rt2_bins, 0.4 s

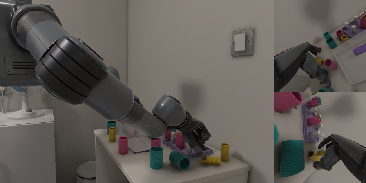R 564 -355 48, 42 -38 -82, 79 60 13, 31, tips 17 14 124, 26 79 125, 6 44 75, -13 40 66. L 502 56 96, 0 0 -100, -100 0 0, 96, tips 17 13 122, 29 -106 124, 6 -107 125, -18 -107 121. Camera 26 -845 319, 49 87 -10, 87 -49 1

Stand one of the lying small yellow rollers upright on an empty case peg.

0 129 128 121 128 128 129 191 128 132 128 128 124 128 128 128 128 128 128 128 128 128 128 128 128 128 0 128 128 128 128 128 128 128 128 128 128 128 128
